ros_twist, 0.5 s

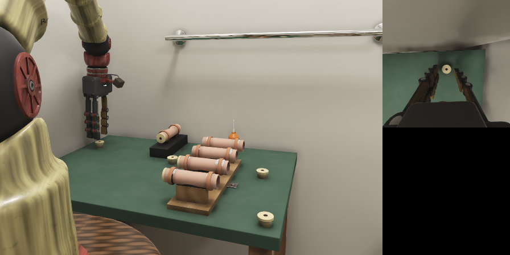R 811 88 59, 3 8 -100, 92 -39 0, 44. Camera -233 -183 336, 97 -3 -26, -4 -100 -2

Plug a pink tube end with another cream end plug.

twist: {linear: {x: 0.003, y: 0.000, z: -0.029}, angular: {x: 0.00, y: 0.00, z: 0.00}}
gripper: {position: 0.044}
